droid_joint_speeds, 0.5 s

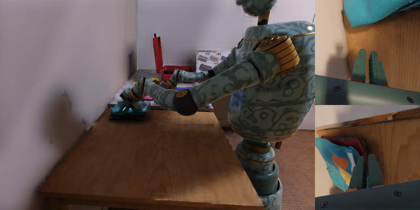R joints 44 35 -52 106 48 -83 -24, 565 -167 76, 61 13 -78, -77 -16 -62, 6. L joints 65 18 -64 73 50 -69 -29, 682 88 96, 63 -15 -76, -75 14 -65, 8. Torso joints 301. Base. Camera 278 944 485, 23 -91 -35, -97 -25 2

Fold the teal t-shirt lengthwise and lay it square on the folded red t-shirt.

[-0.04, -0.11, -0.06, -0.27, -0.25, 0.32, -0.11, 0.93, 0.02, -0.21, -0.06, -0.47, -0.11, 0.40, -0.28, 0.90, 0.000, 0.000, 0.000, 0.000]
